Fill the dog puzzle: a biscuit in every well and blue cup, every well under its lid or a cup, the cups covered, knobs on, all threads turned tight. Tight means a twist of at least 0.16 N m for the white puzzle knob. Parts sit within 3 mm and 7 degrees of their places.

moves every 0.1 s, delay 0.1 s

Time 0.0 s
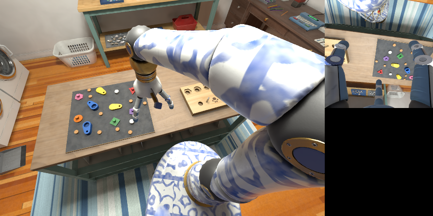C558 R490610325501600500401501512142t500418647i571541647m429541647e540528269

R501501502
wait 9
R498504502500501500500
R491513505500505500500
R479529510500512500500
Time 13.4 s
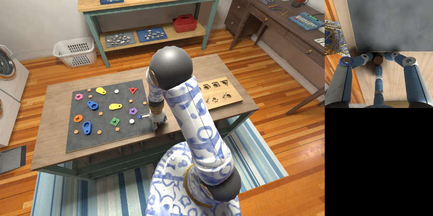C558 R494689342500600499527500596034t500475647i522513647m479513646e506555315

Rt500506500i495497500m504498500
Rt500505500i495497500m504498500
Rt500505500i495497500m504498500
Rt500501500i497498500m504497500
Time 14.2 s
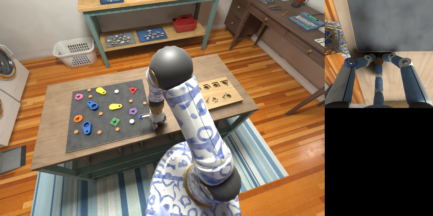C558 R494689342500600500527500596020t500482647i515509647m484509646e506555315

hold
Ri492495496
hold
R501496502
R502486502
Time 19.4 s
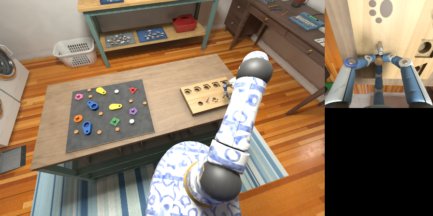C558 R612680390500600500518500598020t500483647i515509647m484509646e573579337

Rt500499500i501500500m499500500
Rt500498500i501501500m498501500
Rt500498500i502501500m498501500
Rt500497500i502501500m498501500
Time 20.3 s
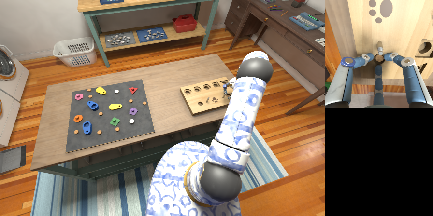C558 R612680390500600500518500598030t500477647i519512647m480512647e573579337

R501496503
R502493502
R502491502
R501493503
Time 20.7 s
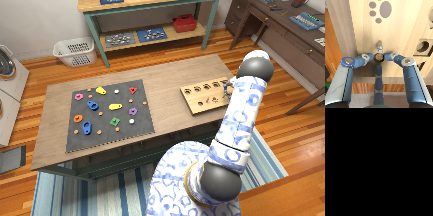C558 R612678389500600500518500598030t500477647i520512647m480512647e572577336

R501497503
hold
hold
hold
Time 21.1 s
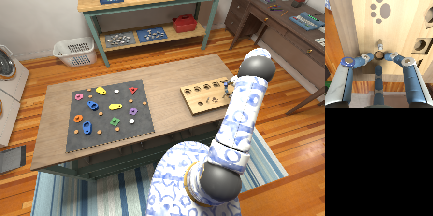C558 R612676390500600500518500598030t500477647i520512647m480512647e572576336

R501491503t500498500i502501500m498501500
R498480502
R485474497499499500500
R470474492499497500500
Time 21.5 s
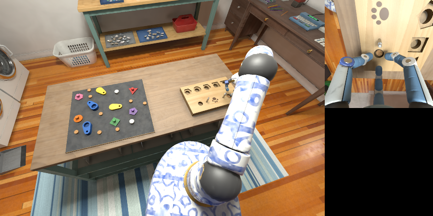C558 R610670389500600500518500598034t500475647i521513647m478512647e571573335

R458481488500496500500
R451491485499495500500
R448498484499495501500
R448501485499495501500
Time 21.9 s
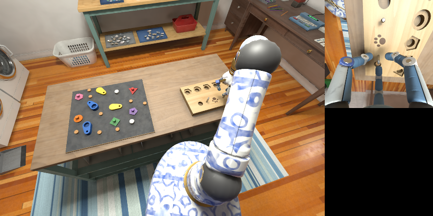C558 R589663382500600501510499599035t500475647i522513647m478513647e558557327

R447503484499495500500
R447504485499495500500
R447505485499496501500
R449506485499496501500e473477475
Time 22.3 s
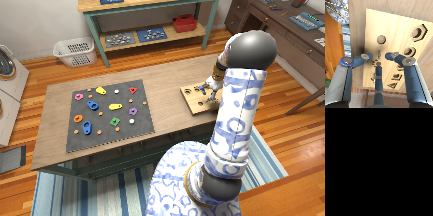C558 R565664374500600500503500600035t500475647i522513647m478513647e547549321

R448506484499495500500
R447507484499495500500
R448507485499495501500
R448507485499495501500
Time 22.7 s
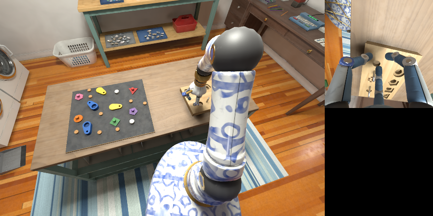C558 R545666367500600500497500600035t500475647i522513647m478513647e539546318

R447507485499495500500
R447508484499495500500
R448508485500496501500
R448508485500495501500
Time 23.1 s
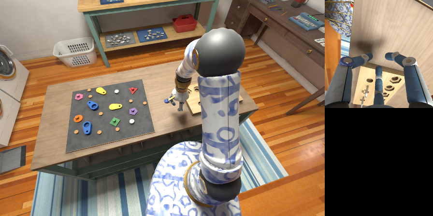C558 R520669359500600500489500599035t500475647i522513647m478513647e526545314

R447508484500495501500
R447508484499495500500
R448508484499495500500
R448508485500495501500
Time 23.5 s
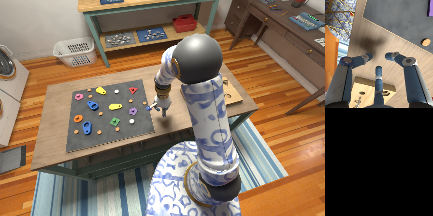C558 R499672353501600499482501598035t500475647i522513647m478513647e518546312

R447508485500495501500
R447508485500496500500
R447508485500496500500
R447508484500495501500
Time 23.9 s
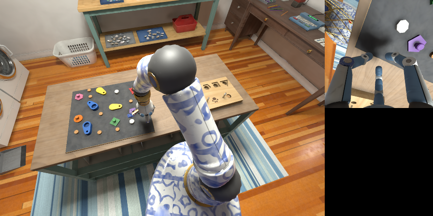C558 R477675345501600499476501597035t500475647i522513647m478513647e506550309

R447509484500495501500
R447509484500495501500
R447509485500495501500
R449508486500495501500
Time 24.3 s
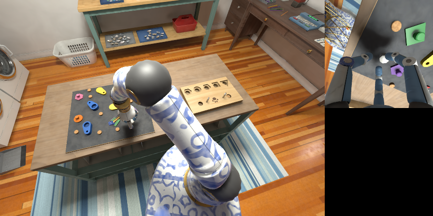C558 R454678338501600499469501595035t500475647i522513647m478513647e494556305

R458507488500496501500
R468506491500497501500
R482504496
R494502500
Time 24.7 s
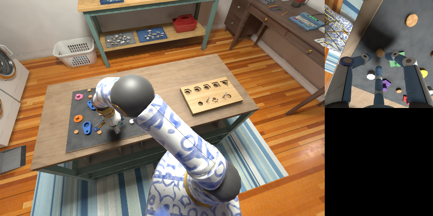C558 R437680333501600499464501593035t500475647i522513647m478513647e485563302

hold
hold
hold
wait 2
R499501501
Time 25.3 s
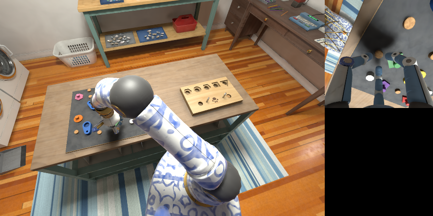C558 R437680333500600499464500593035t500475647i522513647m478513647e485563302

hold
hold
hold
R499506501
R499511501
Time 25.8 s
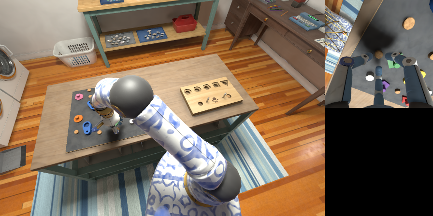C558 R436681333500600499464500593035t500475647i522513647m478513647e484564302

R499514501
R500514502
R500511502
R500508501
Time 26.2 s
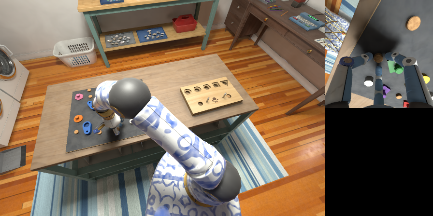C558 R436685333500600499464501593035t500475647i522513647m478513647e483566303

R500505501
hold
hold
Rt500504500i497498500m503499500
Rt500506500i495497500m504498500
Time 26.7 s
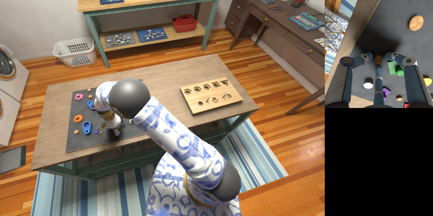C558 R436687333500600500464500593033t500476647i521513647m478512647e482567304

Rt500506500i495497500m504497500
Rt500506500i495497500m504497500
Rt500506500i495497500m505497500
Rt500504500i495496500m505498500
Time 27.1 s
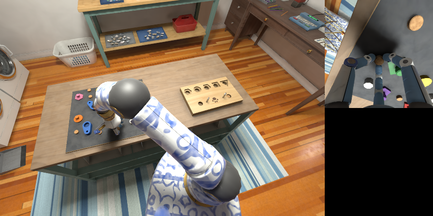C558 R436687333500600500464500593021t500483647i516510648m483510647e482567304

Rt500503498i496497497m504498498
Rt500506497i492495495m507496496
Rt500508496i490494494m509495495
hold
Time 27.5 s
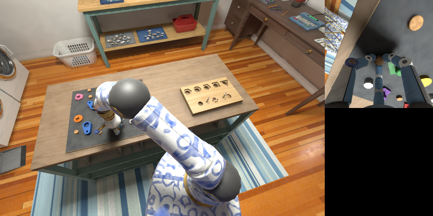C558 R436687333500600500464500593020t500483647i515509647m484509647e483567304

hold
R502492502
R506483503500499499500i491495496
R520481508500496499500
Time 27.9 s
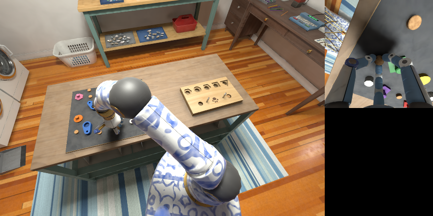C558 R437683333500600500463500593019t500484647i515509647m484509647e484565303

R535483513500494500500e521470490
R545488517500493500500
R548493518500493500500
R550497519499493499500
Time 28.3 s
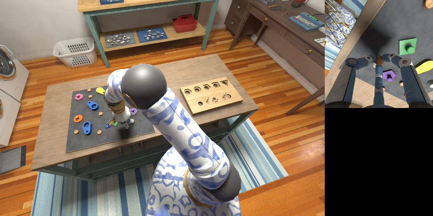C558 R455677339499600500454500589019t500484647i515509647m484509647e495555306

R551498519499492499500
R551499519500492499500
R550499519500492499500
R550499519500492499500
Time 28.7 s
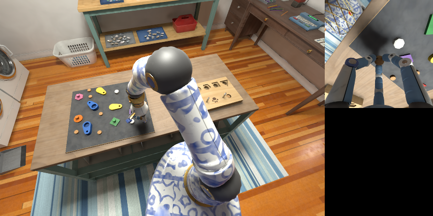C558 R475676346500600500445500583019t500484647i515509647m484509647e505551310

R551500519500492499500
R550500519500492499500
R550501519500493499500
R550501518500493499500
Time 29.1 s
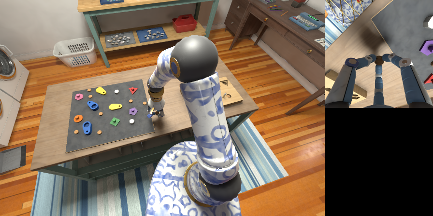C558 R500675354500600500434500575019t500484647i515509647m484509647e521548316

R550501518500492499500
R551501519500492500500
R551501519500492500500
R550501519500492499500
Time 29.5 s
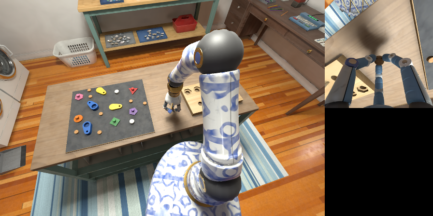C558 R522675361500600500426500567019t500484647i515509647m484509647e534548320

R550501519500493499500
R551501519500493499500
R551501519500492499500
R550501518500492499500
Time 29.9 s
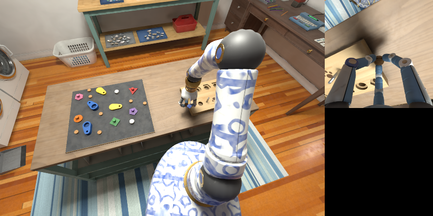C558 R544675369500600499418501558019t500484647i515509647m484509647e547551323

R549501518500493499500
R541501515501494500500
R531502512501495500500
R517501507
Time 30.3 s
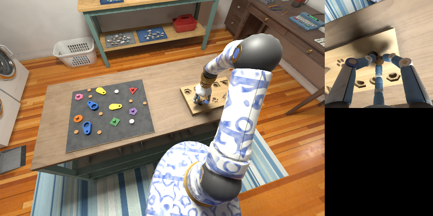C558 R561675374500600500413500550019t500484647i515509647m484509647e557554325

hold
hold
hold
R501505502
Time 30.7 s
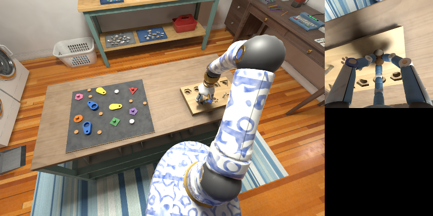C558 R563675375501600500413501549019t500484647i515509647m484509647e558554325

R502509501
R502511501
R501512501
R500511501
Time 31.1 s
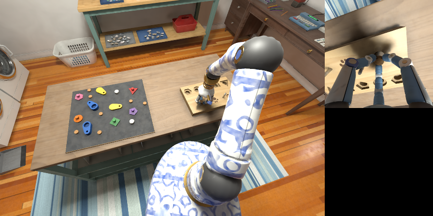C558 R563679374501600500413501549019t500484647i515509647m484509647e558556327

R500508502
R501505502
hold
hold
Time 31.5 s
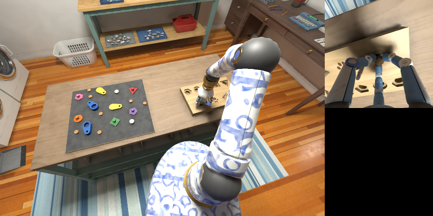C558 R563680374501600500413501549019t500484647i515509647m484509647e559557327

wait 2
Rt500503499i495498498m504497498
Rt500501500i499500500m501500500
Rt500499500i501500500m499501500
Rt500498500i502501500m499501500
Rt500498500i502501500m499501500
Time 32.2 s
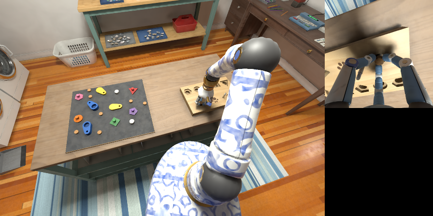C558 R563680374501600500413501549022t500482647i516510647m482510647e559557327

Rt500497500i503502500m498501500
Rt500494500i505503500m496502500
Rt500494499m498501499
Rt500495499i502501500
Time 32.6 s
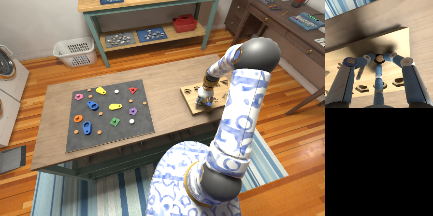C558 R563680374501600500413501549030t500478647i520512647m479512647e559557327

Rt500499500
R500499502t500501500
R500496502
R500493502
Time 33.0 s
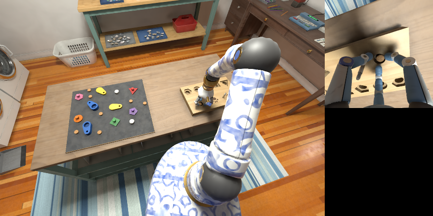C558 R563680374501600500413501549032t500475647i521512647m479512646e559557327

R500491502
R500493502
R500497502
hold
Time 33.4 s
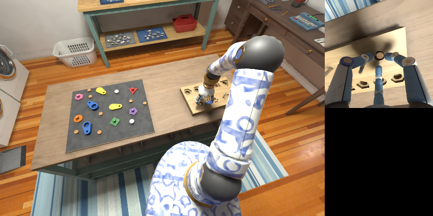C558 R563676374501600500413501549032t500476646i521512647m479512646e558555325

hold
R491502508502500504500t500497500i503501500m497502500
R481502514504500508500t500491500i508504500m492505500
R478506516505500509500t500486500i512507500m488507500
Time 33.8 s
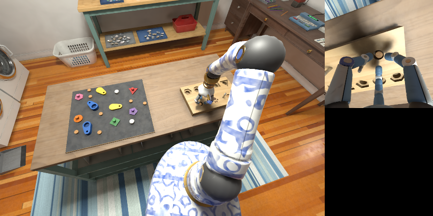C558 R560676376497600502413496549035t500474646i522513647m478513646e560555325

R480510515505500509500t500484500i515509500m486509500
R488512510t500487500i512507500m488507500
R497511505
R500507502500500501500
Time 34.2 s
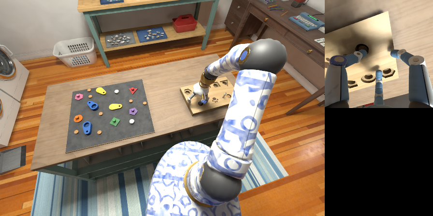C558 R553680380488599507414486549070t500456647i537521647m463522646e562559328

R502503501
R502502500
R502502499
R502497500
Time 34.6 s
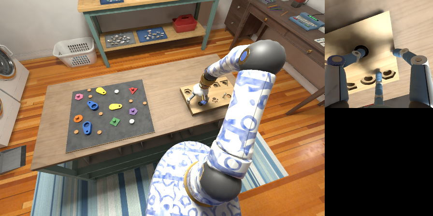C558 R553680380487599507414485549074t500455646i539522647m461523646e563559327

R501492502e494480483
R500490502498500497500e485479485
R499490503496500493500
R499489503495500491500
